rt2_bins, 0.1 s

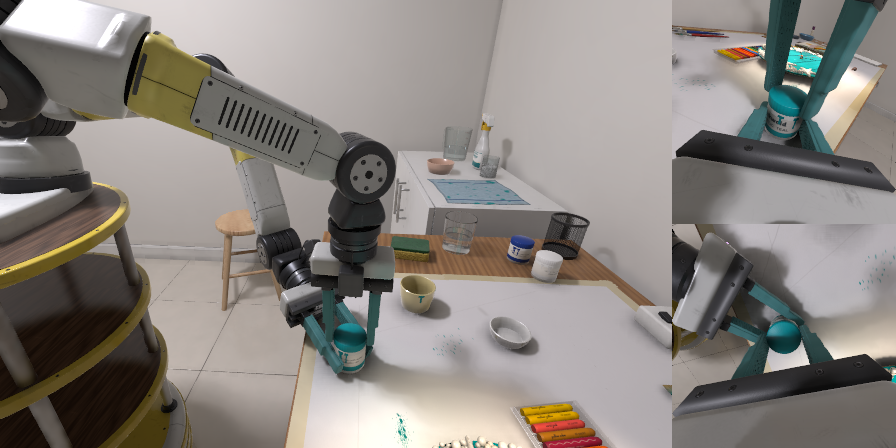R 770 -150 812, 0 0 -100, 100 -6 0, 51. L 773 -154 770, 58 -76 -29, -80 -60 0, 46. Camera 762 -544 1178, -4 91 -42, 100 5 2

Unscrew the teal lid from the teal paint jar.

0 128 128 128 128 128 168 160 128 128 128 128 128 128 170
